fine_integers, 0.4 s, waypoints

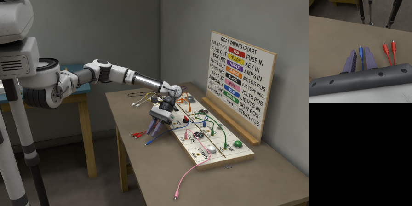R 645 71 46, -65 -36 -67, -48 88 0, 23. Base. Camera 351 -925 700, 27 86 -43, 95 -30 -1
64531,7148,4648,5716,-22494,2578,2279,0,0,0

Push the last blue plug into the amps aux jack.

63459,6264,1314,5381,-22520,2432,2278,-3,-8,-1
